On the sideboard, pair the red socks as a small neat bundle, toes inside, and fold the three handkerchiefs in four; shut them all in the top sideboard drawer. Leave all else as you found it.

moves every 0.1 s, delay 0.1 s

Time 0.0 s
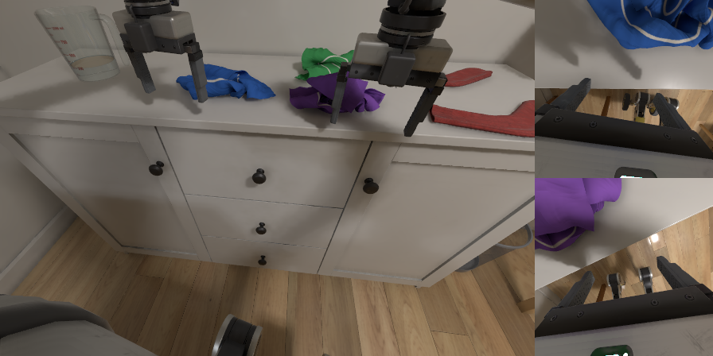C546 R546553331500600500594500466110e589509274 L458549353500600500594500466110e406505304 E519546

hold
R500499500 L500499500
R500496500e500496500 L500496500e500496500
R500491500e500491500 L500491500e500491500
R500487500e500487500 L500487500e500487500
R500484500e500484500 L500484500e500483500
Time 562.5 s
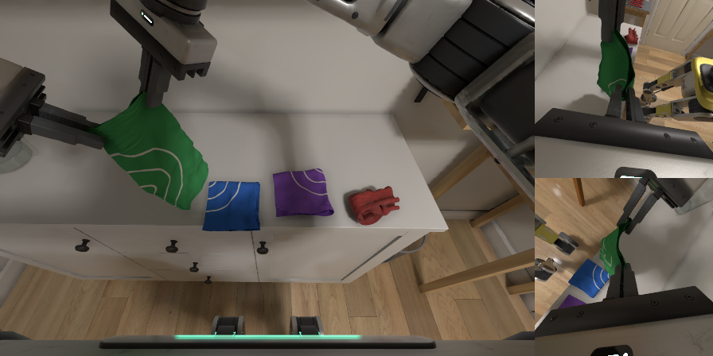C554 R458549319448586495431462561003e553526307 L441557309579561509506507400009e371525237 E500554

R497501494494515503500 L492496500502501507500
R496501493493515503500 L492496500502501507500
R496501493494515503500 L492497500502501508500
R497502494494515503500 L492496500502501508500
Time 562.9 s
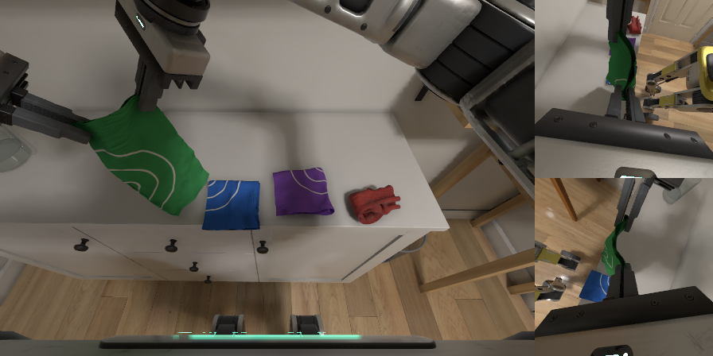C554 R457549316444583499448465578003e555527307 L438555309572569510504510401009e371525237 E500554

R497502494494514503500 L493496500501501507500
R497502493494514503500e503498501 L493496500501501507500
R497501493494515503500 L492497500502501507500
R497501494494515503500 L492497500502501507500
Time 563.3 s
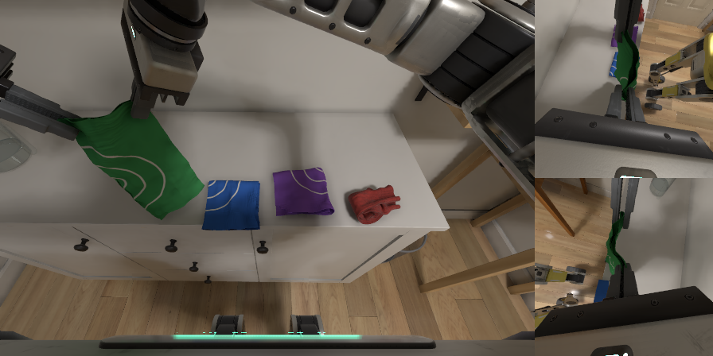C554 R456550314441580505468471590003e557528307 L434553309564576511501513401009e371525238 E500554

R496501494494515503500 L492496500502501507500
R496502493494515503500 L492496501502501507500
R497502493494515503500 L492497500502501508500
R497502492494514503500 L492497498501501507500
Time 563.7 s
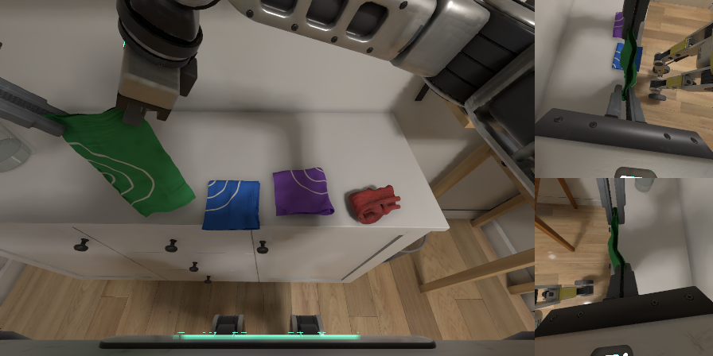C554 R454550311439578512490478597003e557528307 L431552309556582513498516401009e371526239 E500554

R496503485494509502500 L493499489499500504500
R494504477494503500500 L493502479497500502500
R494503473495500500500 L493504473495500500500
R494503472495500500500 L493504472495500500500
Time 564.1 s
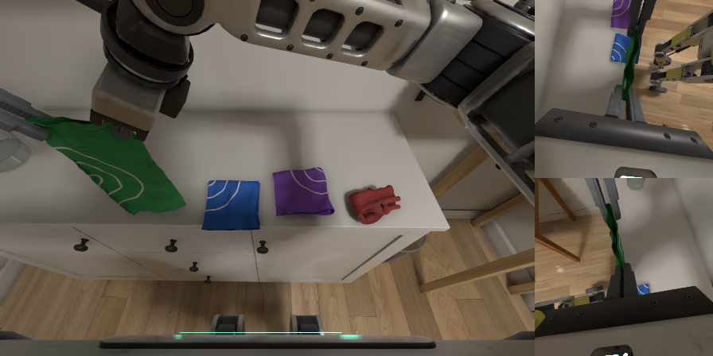C554 R452552305439578513504486599003e555528307 L428551305550586512497515401009e371523235 E500554

R494504473495500500500 L493504473495500500500e504485474
R495504475496500500500 L494504475495500500500e504489476
R497502485 L496502484e503494485
R499500495499500500500
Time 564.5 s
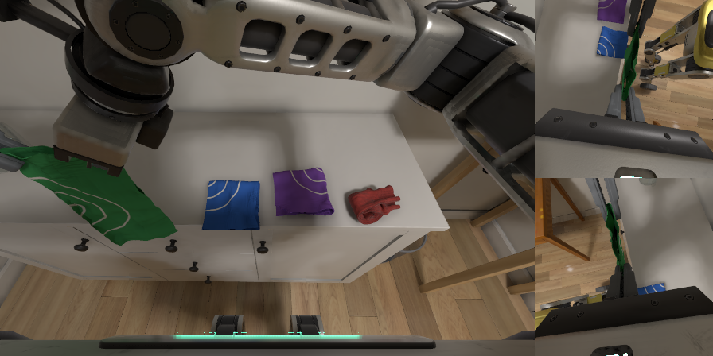C554 R450553293438578508504493600003e551529307 L425553293550586505497508400009e372516224 E500554

hold
hold
hold
hold
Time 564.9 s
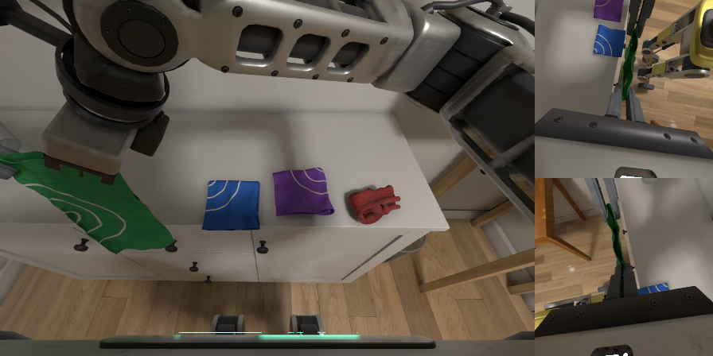C554 R449553292439579507504494600003e550529307 L424553292550586505497507400009e373516222 E500554

R500500500
hold
hold
hold
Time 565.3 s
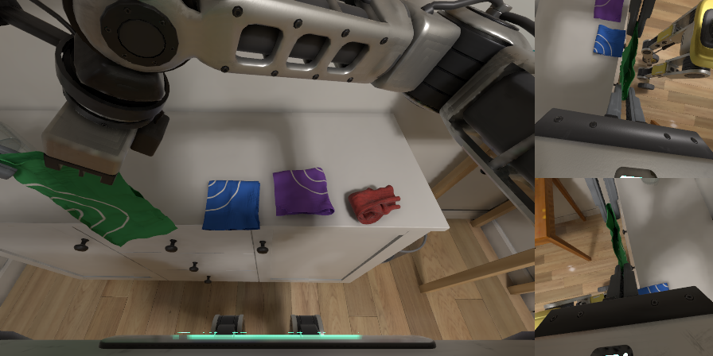C554 R449553292438578507504494600003e550529307 L424553292550587505497507400009e373516222 E500554

hold
hold
hold
hold
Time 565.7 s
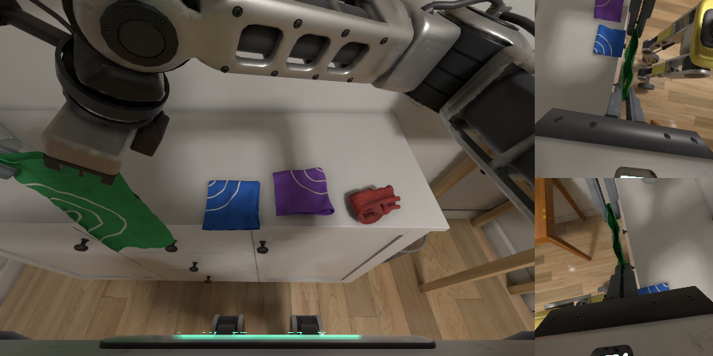C554 R449553292438578507504494600003e550529307 L424553292550587505497507400009e373516222 E500554

hold
hold
hold
hold
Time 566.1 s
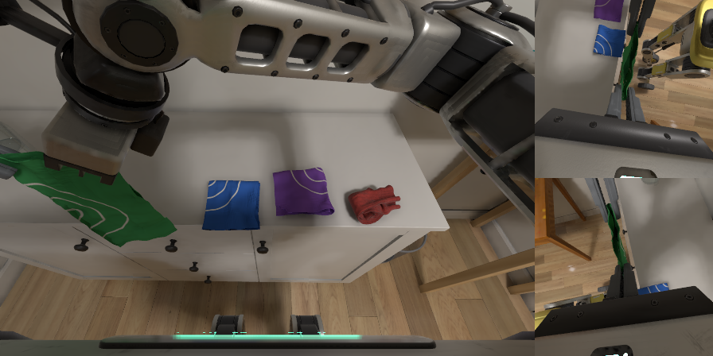C554 R449553292438578507504494600003e550529307 L424553292550587505497507400009e373516222 E500554

hold
hold
hold
R500510500499500500500 L500510500499500500500
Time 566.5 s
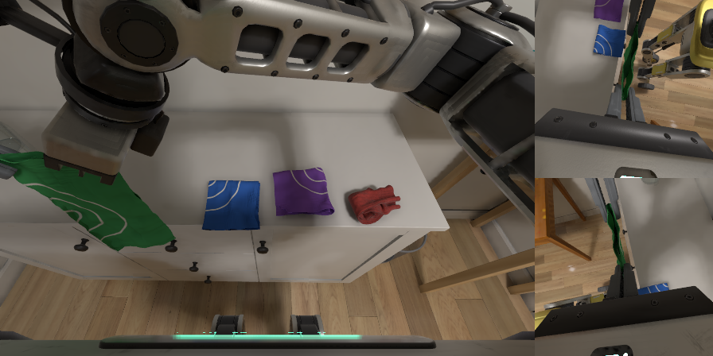C554 R449553292438578507504494600003e550529307 L424553292550587505497507400009e373516222 E500554

R500520500 L500520500
R500524500498500500500 L500524500499500500500
R500523499498500500500 L499523500498500500500
R500523500498500500500 L499523500
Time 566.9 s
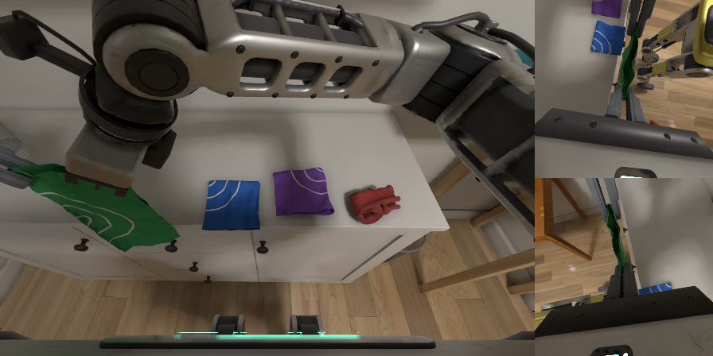C554 R449560292439579506504495600003e551534307 L424560292550586503497506400009e373515222 E500554

R500523500 L500523501499500500500
R500522503498500500500 L500522503498500500500
R500521505497500500500 L500522505497500500500
R500522508497500500500 L500522507497500501500
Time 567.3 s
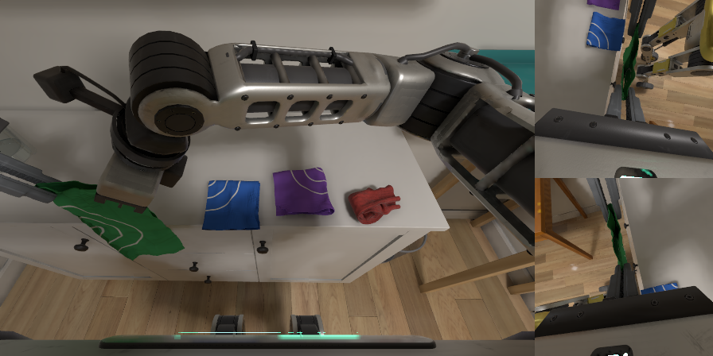C554 R449570292438579504504498600003e552540306 L424570293550586501497503400009e372516225 E500554

R500522507497500500500 L500521507497500501500
R501521507497500500500 L500521507497500500500
R501520507497500500500e505509498 L500521508497500500500
R500520512497500500500e505508498 L501519512
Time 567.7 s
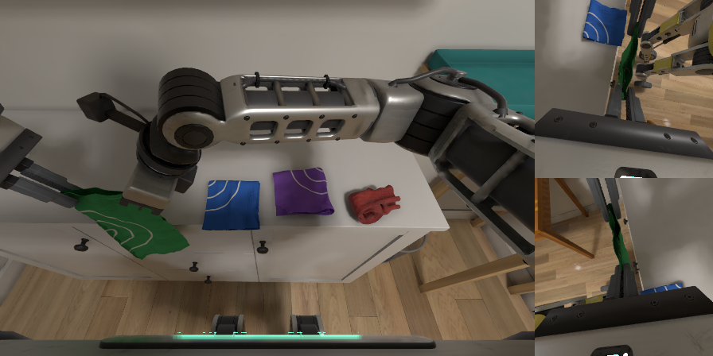C554 R449579295438579500503502600003e554546305 L424579295550587497496498400009e371521231 E500554

R500518517 L501518517499500500500
R501517519499500501500 L500517519499500500500
R501517519 L500517520
R501518520499501500500 L500517520499499501500
